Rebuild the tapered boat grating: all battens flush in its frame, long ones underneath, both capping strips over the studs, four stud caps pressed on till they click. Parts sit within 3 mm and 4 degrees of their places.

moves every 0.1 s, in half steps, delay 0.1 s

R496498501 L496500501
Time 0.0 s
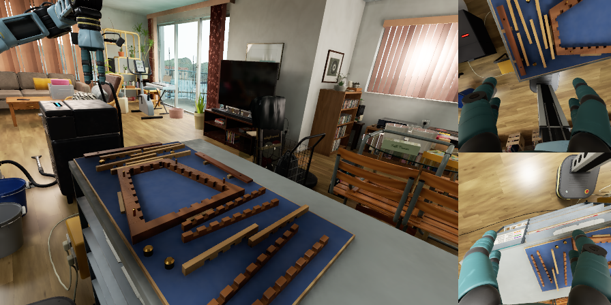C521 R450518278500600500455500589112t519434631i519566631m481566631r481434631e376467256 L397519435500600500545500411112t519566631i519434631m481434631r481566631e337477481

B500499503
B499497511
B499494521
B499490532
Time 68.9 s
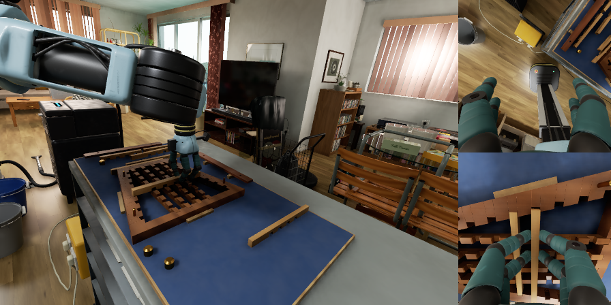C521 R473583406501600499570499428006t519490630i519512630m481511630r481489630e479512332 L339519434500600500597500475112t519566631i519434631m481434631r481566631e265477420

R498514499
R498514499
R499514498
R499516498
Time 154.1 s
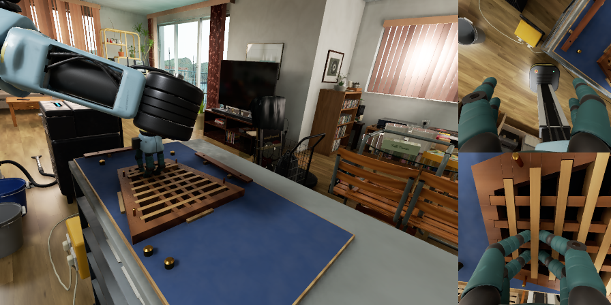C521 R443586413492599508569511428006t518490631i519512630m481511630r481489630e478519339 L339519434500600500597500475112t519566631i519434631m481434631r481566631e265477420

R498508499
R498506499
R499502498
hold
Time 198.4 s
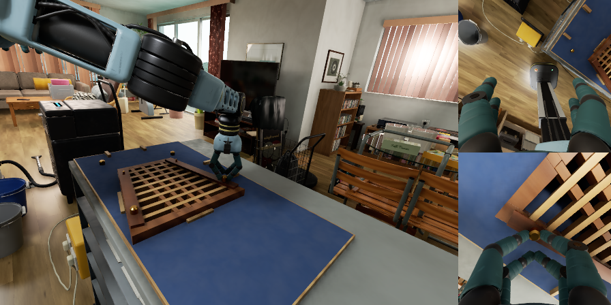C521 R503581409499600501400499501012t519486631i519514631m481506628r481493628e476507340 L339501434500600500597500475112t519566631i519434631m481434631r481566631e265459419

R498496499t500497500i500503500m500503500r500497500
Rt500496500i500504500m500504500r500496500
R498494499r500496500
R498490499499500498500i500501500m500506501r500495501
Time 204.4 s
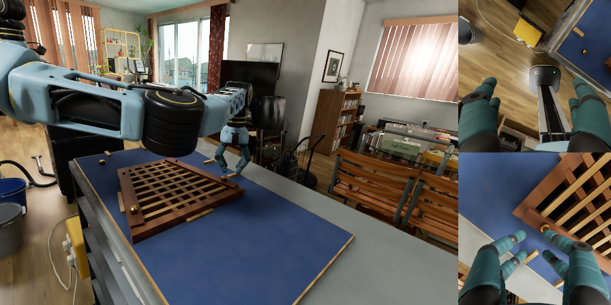C521 R508574409500600500400500500025t519479631i519521631m481520631r481479631e479525338 L339530434500600500597500475112t519566631i519434631m481434631r481566631e265488420

R455498539500480500500
R433500564500468500500
R413498582500460500500
R401498594500456500500
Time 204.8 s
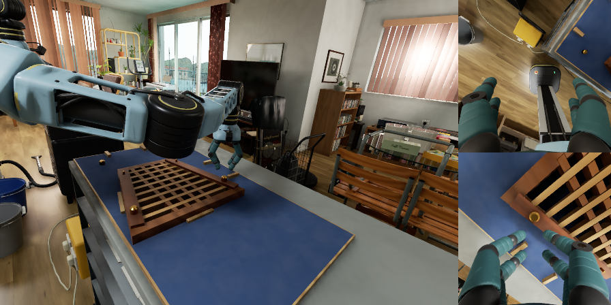C521 R499575419500600500401500485025t519479631i519521631m481520631r481479631e478528346 L339530434500600500597500475112t519566631i519434631m481434631r481566631e265488420

R398498597500454500500
R397498599502452499500
R396498597502452499500
R396498597502452499500
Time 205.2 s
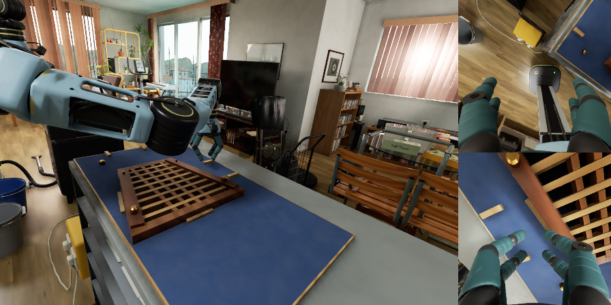C521 R482575435500600500409500459025t519479631i519521631m481520631r481479631e472532360 L339530434500600500597500475112t519566631i519434631m481434631r481566631e265488420

R396496597500452500500
R397498599500452500500
R397498599502452499500
R396498597502452499500
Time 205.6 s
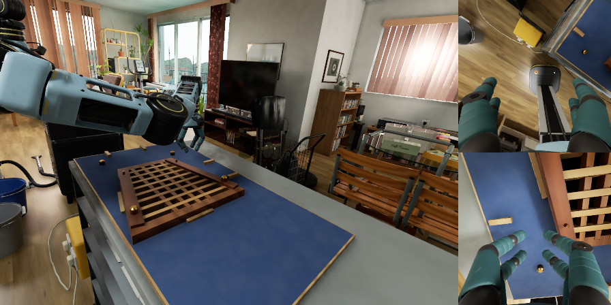C521 R467575450500600499422499438025t519479631i519521631m481520631r481479631e465532373 L339530434500600500597500475112t519566631i519434631m481434631r481566631e265488420

R398498595502452499500
R403498591502456499500
R421500574504464499500
R442502553504474499500
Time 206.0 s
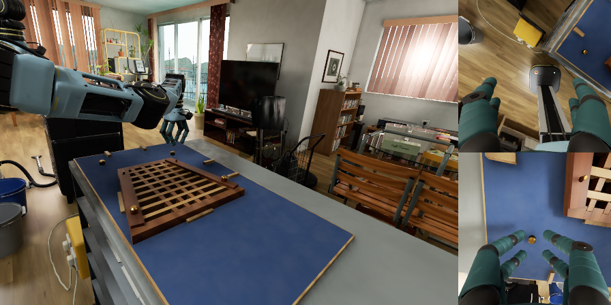C521 R448575468500600499443499418025t519479631i519521631m481520631r481479631e447527392 L339530434500600500597500475112t519566631i519434631m481434631r481566631e265488420

R468506527
R487508512502494499500
R496508501
hold
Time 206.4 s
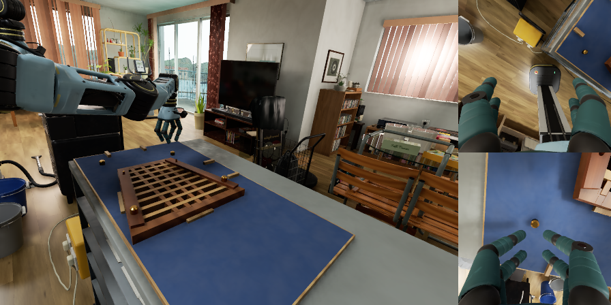C521 R444576472500600499449500414025t519479631i519521631m481520631r481479631e442525395 L339530434500600500597500475112t519566631i519434631m481434631r481566631e265488420

hold
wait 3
R501498496
R502500493
hold
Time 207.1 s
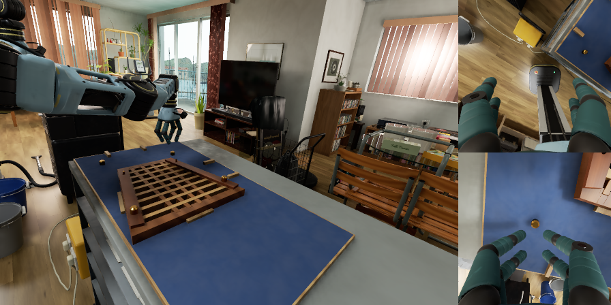C521 R444576472500600500449500414025t519479631i519521631m481520631r481479631e442525395 L339530434500600500597500475112t519566631i519434631m481434631r481566631e265488420

hold
hold
hold
R499506496500498500500
R499514496
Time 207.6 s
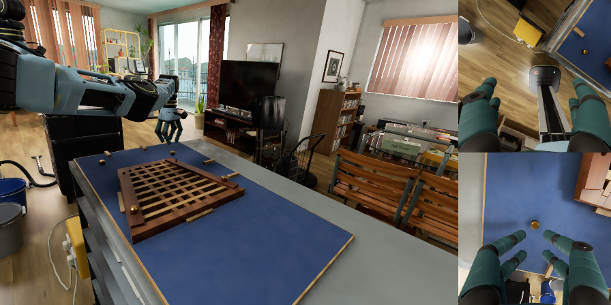C521 R445576471500600500449500414025t519479631i519521631m481520631r481479631e442526395 L339530434500600500597500475112t519566631i519434631m481434631r481566631e265488420

R499528496
R499538496
R499546496
R499546496
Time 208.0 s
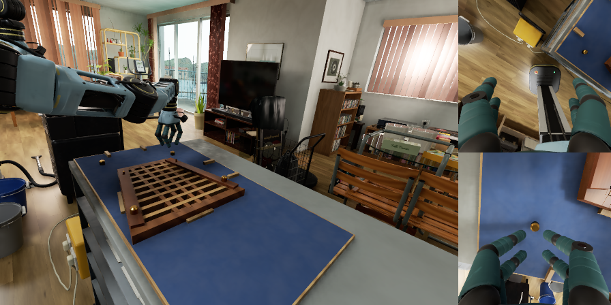C521 R445582471500600499449499414025t519479631i519521631m481520631r481479631e441528395 L339530434500600500597500475112t519566631i519434631m481434631r481566631e265488420

R499540496
R499528496
R499516496
hold
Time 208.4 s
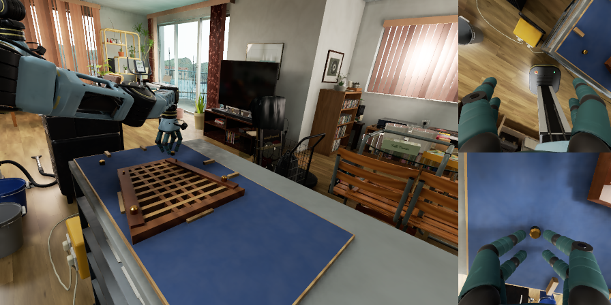C521 R445588471500600499449499414025t519479631i519521631m481520631r481479631e440529395 L339530434500600500597500475112t519566631i519434631m481434631r481566631e265488420

R499502496
hold
Rt500510500i500495500m500495500r500510500
hold
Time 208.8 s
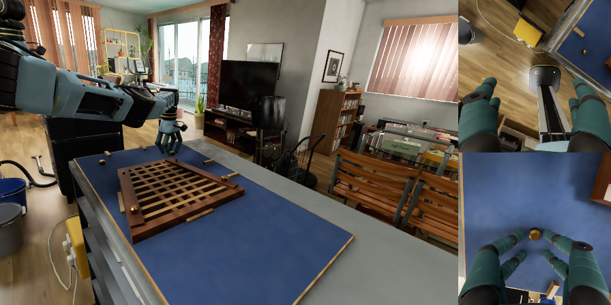C521 R445589471500600500449500414025t519479631i519521631m481520631r481479631e440530395 L339530434500600500597500475112t519566631i519434631m481434631r481566631e265488420

Rt500505500m500495500r500504500
Ri500500501m500495500r500504500
Rt500502499i500497499m500498499r500502499
Rt500507498i500492497m500493497r500507497
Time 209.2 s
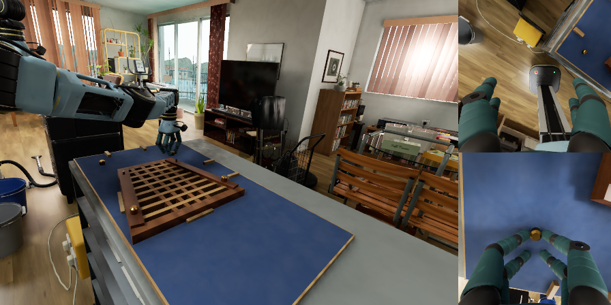C521 R445589471500600500449500414016t519486631i519518632m481514631r481487631e440530395 L339530434500600500597500475112t519566631i519434631m481434631r481566631e265488420

Rt500510496i500486494m500489495r500512495
Rt500510496i500485494m500488495r500512495
R499494496i500485494
R499484496
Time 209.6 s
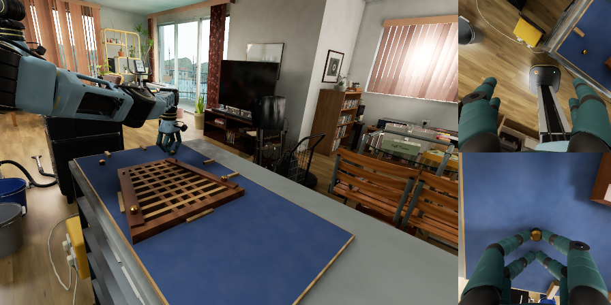C521 R445589471500600500449500414012t519489630i519516631m481507628r481495628e440530395 L339530434500600500597500475112t519566631i519434631m481434631r481566631e265488420

R499470496
R500456494
R504446484
R509442466
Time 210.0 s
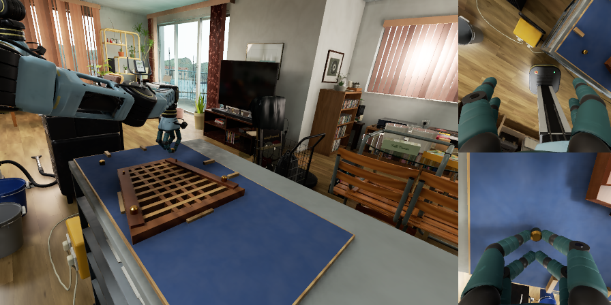C521 R444585471500600500449500414011t519489630i519516631m481507628r481495628e441529394 L339530434500600500597500475112t519566631i519434631m481434631r481566631e265488420

R518446439e568518452
R529458409
R536472384
R540484373
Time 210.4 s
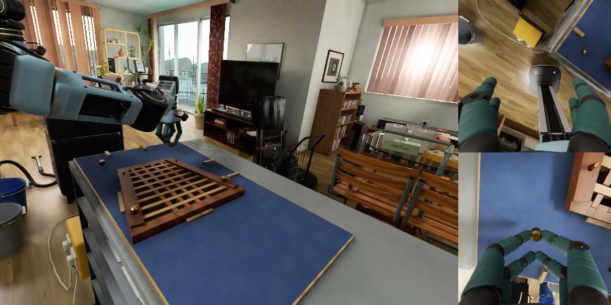C521 R448576461500600501449501414011t519489630i519516631m481507628r481495628e457533383 L339530434500600500597500475112t519566631i519434631m481434631r481566631e265488419

R538494375
R535500387
R527504412
R516510444
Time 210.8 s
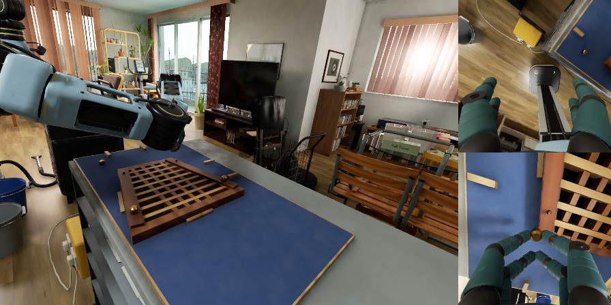C521 R454574442501600501449501414011t519489630i519516631m481507628r481495628e469535366 L339530434500600500597500475112t519566631i519434631m481434631r481566631e265488420

R507514471
R503516487
R500512494
R499508496
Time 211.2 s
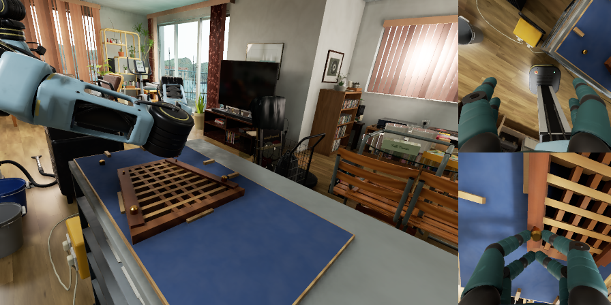C521 R456576437500600500449500414011t519489630i519516631m481507628r481495628e470535363 L339530434500600500597500475112t519566631i519434631m481434631r481566631e265488420

hold
hold
hold
hold
hold
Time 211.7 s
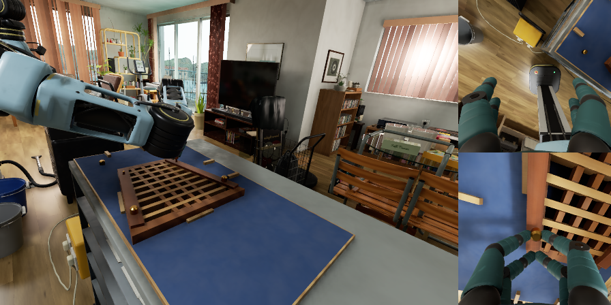C521 R456578436500600500449500414011t519489630i519516631m481507628r481495628e470536362 L339530434500600500597500475112t519566631i519434631m481434631r481566631e265488420

hold
R498498501
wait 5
R500500500
R500502500
R500504500
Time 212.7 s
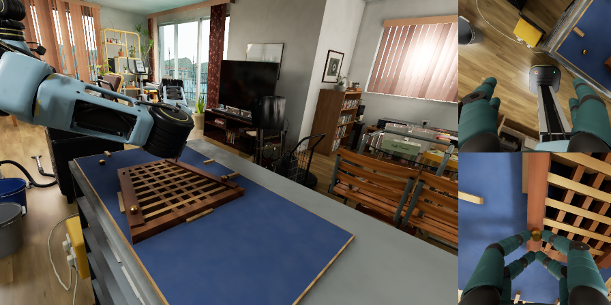C521 R456578437500600500449500414011t519489630i519516631m481507628r481495628e470536363 L339530434500600500597500475112t519566631i519434631m481434631r481566631e265488420

R500506500
R499510498
R499512498
R499512498
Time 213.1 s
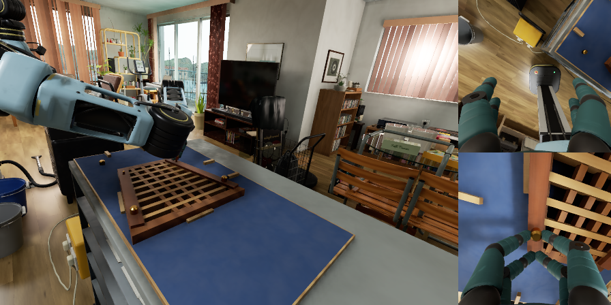C521 R456579437500600499449500414011t519489630i519516631m481507628r481495628e470536363 L339530434500600500597500475112t519566631i519434631m481434631r481566631e265488420

R499508498500500500500
hold
hold
R498498499
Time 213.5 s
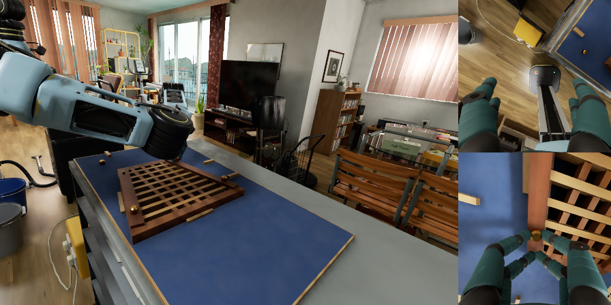C521 R456581437500600499449499414011t519489630i519516631m481507628r481495628e470537363 L339530434500600500597500475112t519566631i519434631m481434631r481566631e265488420

hold
hold
Rt500504499i500492498m500497499r500503499
R499496498t500499500i500499500m500501500r500501500
